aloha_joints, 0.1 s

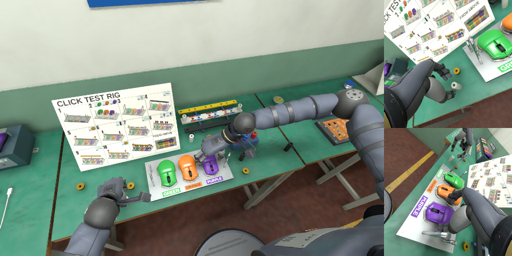R joints 94 19 -109 98 100 -35 -15, 456 78 62, 0 0 -100, 4 100 0, 67, tips 15 6 124, 24 87 125, 6 88 125, -10 40 62, -22 41 55. L joints 110 104 -123 128 56 -51 38, 401 421 68, -1 0 -100, -100 -4 1, 32, tips 15 -23 124, 23 -70 125, 6 -70 125, -10 -40 66, -22 -39 60. Torso joints 641. Base. Camera 144 279 742, 57 -21 -79, -29 -96 5
[1.915, 1.819, -2.143, 2.237, 0.980, -0.894, 0.656, 0.33, 0.015, -0.023, 0.124, 0.023, -0.070, 0.125, 0.006, -0.070, 0.125, -0.010, -0.040, 0.066, -0.022, -0.039, 0.060, 1.634, 0.323, -1.909, 1.709, 1.751, -0.612, -0.262, 0.70, 0.015, 0.006, 0.124, 0.024, 0.087, 0.125, 0.006, 0.088, 0.125, -0.010, 0.040, 0.062, -0.022, 0.041, 0.055, 0.641, 0.000, 0.000, 0.000]

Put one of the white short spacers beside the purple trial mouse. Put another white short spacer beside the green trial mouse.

[1.906, 1.819, -2.138, 2.221, 1.018, -0.866, 0.586, 0.33, 0.016, -0.023, 0.124, 0.023, -0.070, 0.125, 0.006, -0.070, 0.125, -0.010, -0.040, 0.067, -0.021, -0.039, 0.060, 1.680, 0.292, -1.909, 1.640, 1.772, -0.617, -0.181, 0.70, 0.015, 0.006, 0.124, 0.024, 0.087, 0.125, 0.006, 0.088, 0.125, -0.010, 0.040, 0.064, -0.021, 0.038, 0.058, 0.642, 0.000, 0.000, 0.000]
